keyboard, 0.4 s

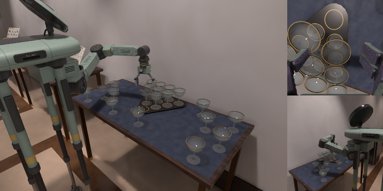R -6 529 1263, 1 100 0, -96 0 29, 106. Base. Camera 714, -1 44 90, 100 3 0

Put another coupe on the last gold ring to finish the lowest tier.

> a19 f7 s89 e7 x1
